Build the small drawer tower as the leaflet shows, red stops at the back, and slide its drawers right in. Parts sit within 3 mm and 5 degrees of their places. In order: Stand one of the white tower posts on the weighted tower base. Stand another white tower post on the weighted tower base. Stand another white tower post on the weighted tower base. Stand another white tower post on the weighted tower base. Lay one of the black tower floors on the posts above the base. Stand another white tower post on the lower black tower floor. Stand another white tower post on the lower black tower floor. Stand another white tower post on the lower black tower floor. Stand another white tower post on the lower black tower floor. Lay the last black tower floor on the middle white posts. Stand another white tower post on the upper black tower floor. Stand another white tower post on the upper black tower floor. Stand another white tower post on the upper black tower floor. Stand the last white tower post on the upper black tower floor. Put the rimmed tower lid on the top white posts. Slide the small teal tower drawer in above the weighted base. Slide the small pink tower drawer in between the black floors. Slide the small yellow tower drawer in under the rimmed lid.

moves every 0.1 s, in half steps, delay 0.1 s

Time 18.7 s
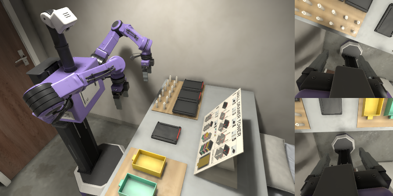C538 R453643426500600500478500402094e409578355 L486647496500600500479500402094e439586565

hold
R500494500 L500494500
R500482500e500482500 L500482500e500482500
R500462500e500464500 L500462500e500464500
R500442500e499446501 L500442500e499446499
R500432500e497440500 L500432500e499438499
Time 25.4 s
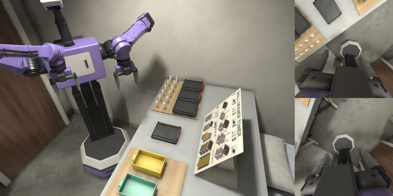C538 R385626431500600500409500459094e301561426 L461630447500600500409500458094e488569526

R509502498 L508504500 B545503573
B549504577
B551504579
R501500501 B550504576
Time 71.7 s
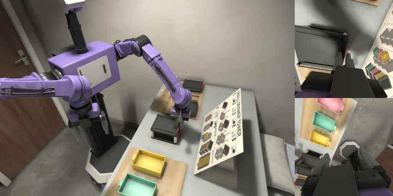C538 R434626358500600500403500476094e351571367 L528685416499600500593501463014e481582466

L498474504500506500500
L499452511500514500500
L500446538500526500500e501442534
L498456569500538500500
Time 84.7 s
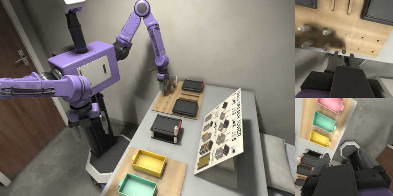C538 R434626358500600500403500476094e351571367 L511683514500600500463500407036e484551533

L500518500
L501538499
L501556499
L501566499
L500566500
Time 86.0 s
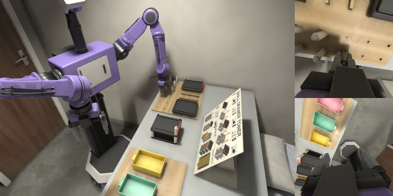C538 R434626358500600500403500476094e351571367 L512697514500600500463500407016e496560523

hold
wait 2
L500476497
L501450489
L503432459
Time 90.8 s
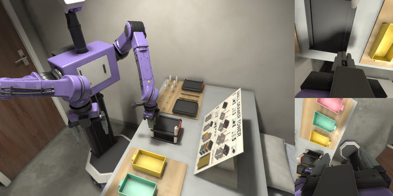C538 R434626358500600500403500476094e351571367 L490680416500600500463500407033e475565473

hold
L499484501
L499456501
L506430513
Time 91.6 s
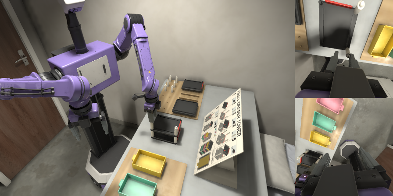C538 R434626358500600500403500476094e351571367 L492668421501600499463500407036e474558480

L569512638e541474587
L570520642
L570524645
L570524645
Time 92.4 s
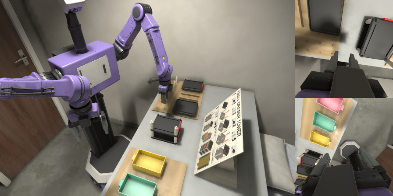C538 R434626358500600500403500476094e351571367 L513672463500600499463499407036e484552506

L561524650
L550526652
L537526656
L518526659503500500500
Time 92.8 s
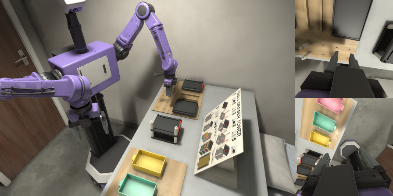C538 R434626358500600500403500476094e351572367 L521676485500600499463499407036e488553521

L502524660e489502591
L488524659e480500585
L480524659e474496570
L479524649e475494544
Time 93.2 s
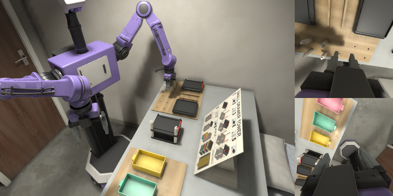C538 R434626358500600500403500476094e351571367 L522680509500600499463499407036e487554535

L478520631e479492525
L484514598e485492511
L491506562e491494502
hold
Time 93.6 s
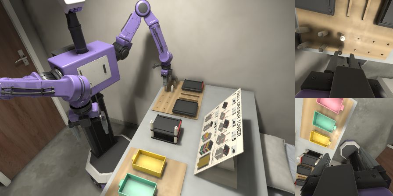C538 R434626358500600500403500476094e351571367 L518683527500600499463499407036e484553542

hold
L501500504
hold
hold
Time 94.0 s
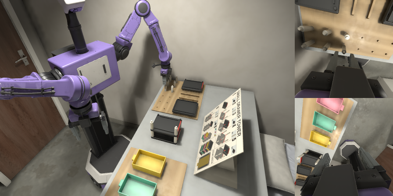C538 R434626358500600500403500476094e351571367 L518683530500600500463500407036e483552542

L501518499
L501538499
L501558499
L501568499
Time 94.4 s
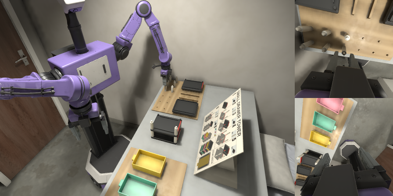C538 R434626358500600500403500476094e351571367 L518686530500600500463500407036e485554541

L500566500
L500558500
L499538501
L499522501
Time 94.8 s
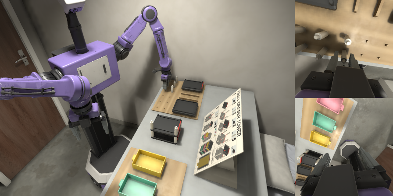C538 R434626358500600500403500476094e351571367 L518696530500600500463500407036e493560538

hold
L500502500500500500464
hold
L500500500
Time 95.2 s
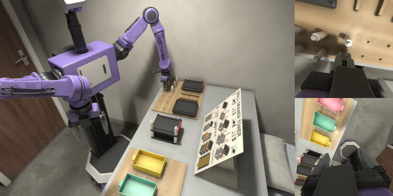C538 R434626358500600500403500476094e351571367 L518697530500600500463500407016e495562537

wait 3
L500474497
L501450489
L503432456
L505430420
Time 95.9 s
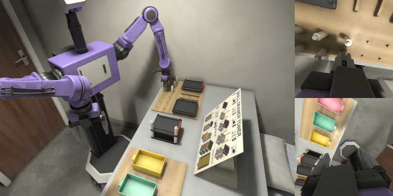C538 R435626358500600500403500476094e351571367 L519695529500600500463500407016e494560537

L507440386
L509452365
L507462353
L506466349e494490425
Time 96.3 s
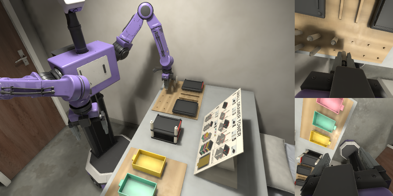C538 R434626358500600500403500476094e351571367 L520685516500600501463501407017e489554530

L499468347e492494426
L491468348
L479468349
L467468351
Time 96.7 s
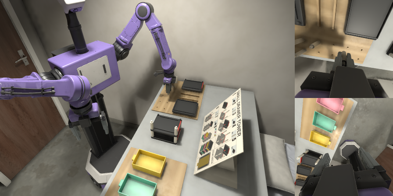C538 R434626358500600500403500476094e351571367 L521680494500600501463501407016e487552518

L452468355
L441468359
L433470361
L430470364
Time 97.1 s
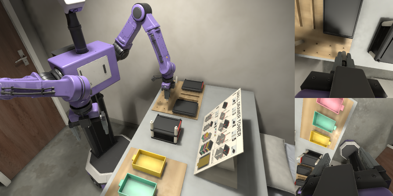C538 R434626358500600500403500476094e351571367 L514675469500600501463501407016e481551503

L428474365
L431480371e462506435
L443504395e477516439
L457528426e493524444
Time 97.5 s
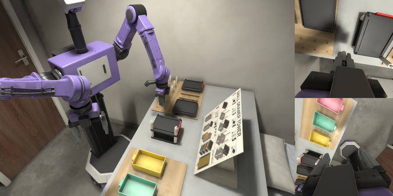C538 R434626358500600500403500476094e351571367 L505671451500600501463501407016e476551494

L475534458e502522460
hold
hold
L499502499499500499500
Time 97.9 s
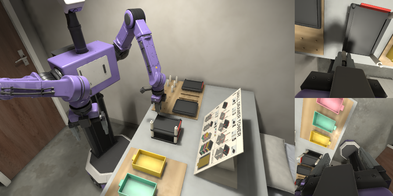C538 R434626358500600500403500476094e351571367 L500675442500600500463500407016e475554487

L500500500
hold
hold
hold
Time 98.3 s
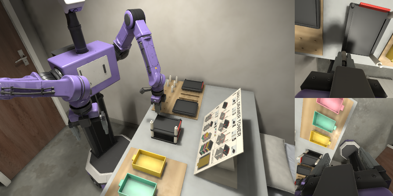C538 R434626358500600500403500476094e351571367 L500675441500600500463500407016e475554487

hold
L501500501
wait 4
L499504501
L499508501
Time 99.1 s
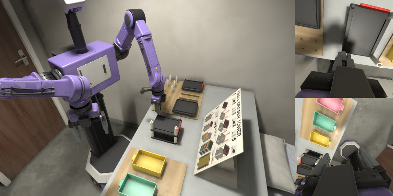C538 R434626358500600500403500476094e351571367 L500675442500600500463500407016e475554487

L499512501
L500514500
L500514500
L500516500
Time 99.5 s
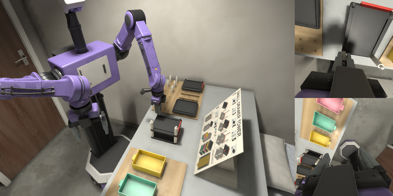C538 R434626358500600500403500476094e351571367 L500677442500600500463500407016e476555486

L500514500
L500514500
L500510500
hold
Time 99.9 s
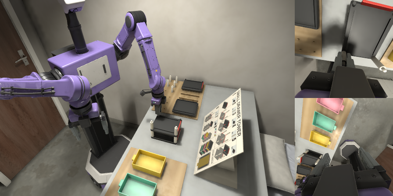C538 R434626358500600500403500476094e351571367 L500679442500600500463500407016e476556485

hold
hold
L501504501500500500520
hold
hold
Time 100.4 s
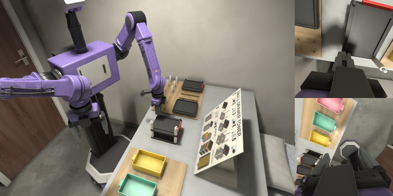C538 R434626358500600500403500476094e351571367 L500679442501600500463500407018e476556485

hold
L499494501
L499472501
L500448503
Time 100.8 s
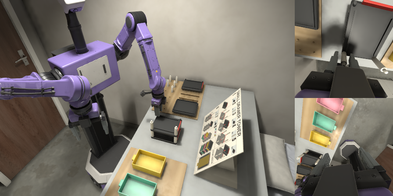C538 R434626358500600500403500476094e351571367 L500680442500600500463500407036e476557485

L509424519
L522414539
L539438573
L553474600
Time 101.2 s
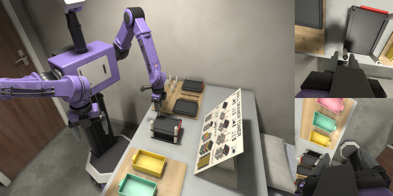C538 R434626358500600500403500476094e351571367 L501671444501600500463500407036e474551491

L565508619
L569524626
L572530629e546508574
L569530632
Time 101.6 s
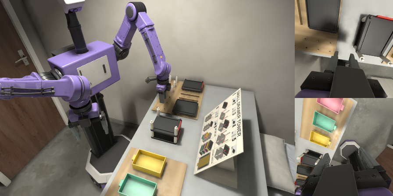C538 R434626358500600500403500476094e351571367 L510669459500600499463500407036e477548502

L566532635
L563532637
L559532639
L553532641
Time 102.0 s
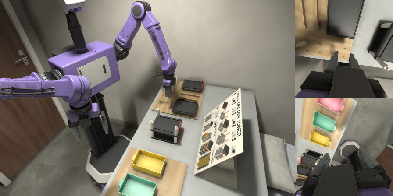C538 R434626358500600500403500476094e351572367 L520673479500600499463499407036e484550514

L544532644
L537532645
L533530646
L529530644
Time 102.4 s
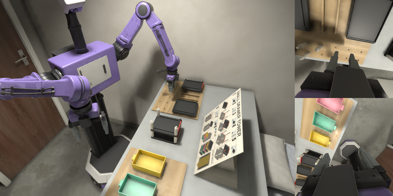C538 R434626358500600500403500476094e351572367 L527678500500600499463499407036e488553526

L524526627e508522577
L518522606503500500500e505520565
L512514570e504514543
L507508540e502508520
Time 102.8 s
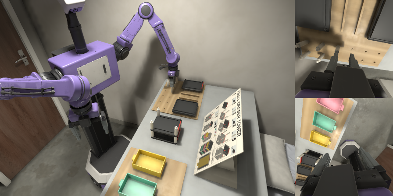C538 R434626358500600500403500476094e351571367 L530682520500600499463499407036e489556538

hold
hold
hold
hold
